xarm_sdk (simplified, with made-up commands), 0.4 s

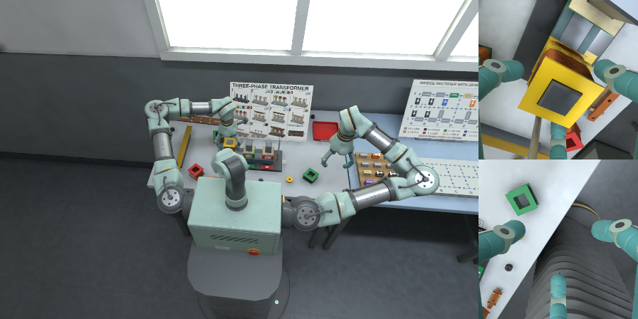R 333 -362 250, 0 0 -100, -100 -1 0, 72, tips 0 -44 147, 38 22 146, -38 22 147. L 487 99 127, 0 -2 -100, -51 -86 1, 75, tips 0 46 147, 39 -22 146, -40 -23 146. Base. Camera -364 -79 1175, 58 9 -81, 11 -99 -3
right.set_servo_cartesian([332.9, -361.6, 250.2, -179.9, 0.1, -89.2])
right.set_gripper_position(429)
right.move_thumb(0.0, -43.7, 146.6)
right.move_index(38.0, 22.2, 146.3)
right.move_middle(-38.0, 22.2, 146.5)
left.set_servo_cartesian([487.4, 98.9, 127.1, 179.2, -0.7, -30.7])
left.set_gripper_position(450)
left.move_thumb(0.0, 46.2, 146.6)
left.move_index(38.6, -22.3, 146.0)
left.move_middle(-40.1, -22.8, 146.5)
base.move(0.0, 0.0, 0.0)

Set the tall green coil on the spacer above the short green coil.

right.set_servo_cartesian([333.1, -361.5, 250.2, -179.9, 0.0, -89.2])
right.set_gripper_position(434)
right.move_thumb(0.0, -44.5, 146.5)
right.move_index(38.0, 22.3, 146.2)
right.move_middle(-38.8, 22.1, 146.6)
left.set_servo_cartesian([487.2, 98.2, 153.7, 179.2, -0.7, -30.7])
left.set_gripper_position(488)
left.move_thumb(0.0, 50.2, 146.6)
left.move_index(43.8, -25.3, 146.9)
left.move_middle(-44.0, -24.9, 146.5)
